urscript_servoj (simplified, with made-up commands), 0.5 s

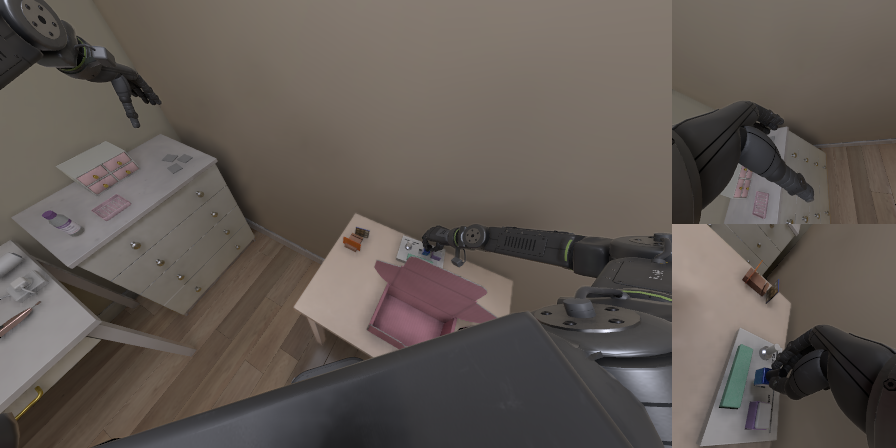R joints 28 74 -74 84 111 -8 -51, 423 -439 875, 6 -10 -99, 87 49 1, 7, tips 13 26 104, 20 46 105, 6 46 105, -9 36 47, -18 35 43. L joints 109 30 -108 44 107 -59 1, 722 264 1299, 0 0 -100, -98 22 0, 81, tips 13 10 103, 18 -89 104, 3 -90 105, -11 -90 102, -24 -88 86. Torso joints 899. Base. Head -15 54. Camera 125 -20 1559, 57 -15 -81, -26 -97 0
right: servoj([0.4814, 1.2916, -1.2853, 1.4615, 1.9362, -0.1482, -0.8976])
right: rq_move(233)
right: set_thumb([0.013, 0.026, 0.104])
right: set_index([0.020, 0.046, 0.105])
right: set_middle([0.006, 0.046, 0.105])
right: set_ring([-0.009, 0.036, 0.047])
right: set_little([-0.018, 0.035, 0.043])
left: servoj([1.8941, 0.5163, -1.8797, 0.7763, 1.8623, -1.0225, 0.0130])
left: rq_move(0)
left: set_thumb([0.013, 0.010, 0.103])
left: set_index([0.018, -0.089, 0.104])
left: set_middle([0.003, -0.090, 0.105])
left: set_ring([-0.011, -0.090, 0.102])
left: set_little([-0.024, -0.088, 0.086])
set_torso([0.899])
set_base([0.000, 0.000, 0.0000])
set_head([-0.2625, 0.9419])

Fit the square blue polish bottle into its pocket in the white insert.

right: servoj([0.3050, 1.1936, -1.0596, 1.3397, 2.1109, -0.1433, -1.0940])
right: rq_move(255)
right: set_thumb([0.013, 0.039, 0.100])
right: set_index([0.018, 0.040, 0.102])
right: set_middle([0.004, 0.037, 0.100])
right: set_ring([-0.009, 0.035, 0.047])
set_base([0.000, 0.000, 0.0002])
